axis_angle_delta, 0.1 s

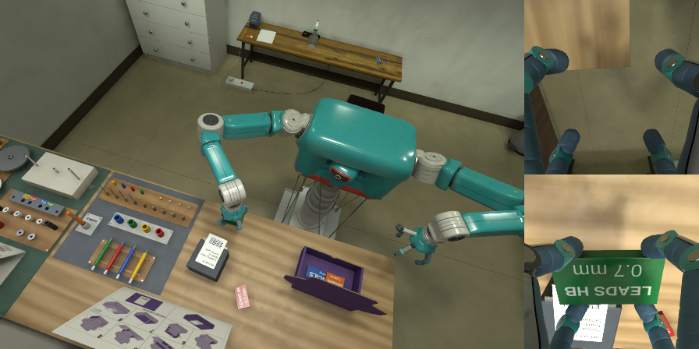R 454 -351 144, 0 0 -100, 63 77 0, 61, tips 0 -37 123, 38 0 123, 0 37 123, -38 0 123. L 351 265 205, 1 0 -100, -72 -70 0, 86, tips 0 50 123, 50 0 123, 0 -50 123, -49 0 123. Base. Camera 793 -191 1077, -51 -11 -85, -34 94 8

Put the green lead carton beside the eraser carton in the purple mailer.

right position: 0.7 5.6 -0.3; rotation: 0.10 0.10 -0.99 0.8; gripper: 4.6; thumb: 0.0 0.9 -0.2; index: -1.3 0.0 -0.2; middle: 0.0 -1.3 -0.3; ring: 1.3 0.0 -0.3
left position: 0.0 0.0 0.0; gripper: 8.7; thumb: 0.0 0.1 0.0; index: 0.1 0.0 0.0; middle: 0.0 -0.1 0.0; ring: 0.0 0.0 0.0
base: 0.0 0.0 0.0
